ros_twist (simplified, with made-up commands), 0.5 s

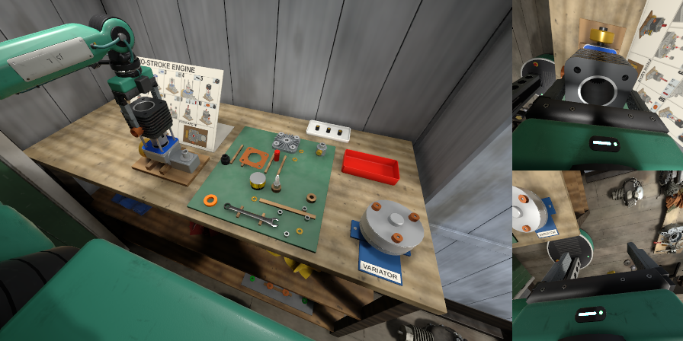R 397 -422 254, 0 0 -100, 0 -100 0, 110. L 523 545 211, 0 -1 -100, 100 1 0, 98. Base. Head 22 46. Camera 129 31 549, 64 26 -73, 37 -93 0

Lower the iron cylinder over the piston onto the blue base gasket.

right_twist: {linear: {x: -0.001, y: -0.001, z: 0.000}, angular: {x: 0.00, y: 0.00, z: 0.00}}
right_gripper: {position: 0.110}
left_twist: {linear: {x: 0.000, y: -0.001, z: -0.020}, angular: {x: 0.01, y: 0.01, z: 0.00}}
left_gripper: {position: 0.088}
cmd_vel: {linear: {x: 0.000, y: 0.000}, angular: {z: 0.000}}
head: {pan: 0.00, tilt: 0.00}
